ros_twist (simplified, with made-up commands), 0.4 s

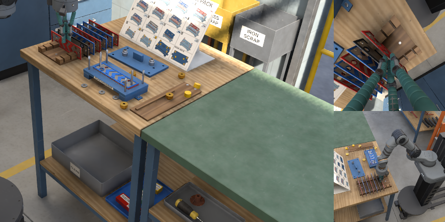R 504 -28 921, 0 0 -100, -100 0 0, 9. Base. Camera -554 -1477 1812, 64 52 -57, 68 -73 10

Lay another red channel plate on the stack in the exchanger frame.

twist: {linear: {x: 0.000, y: 0.000, z: 0.023}, angular: {x: 0.00, y: 0.00, z: 0.00}}
gripper: {position: 0.000}
cmd_vel: {linear: {x: 0.000, y: 0.000}, angular: {z: 0.000}}
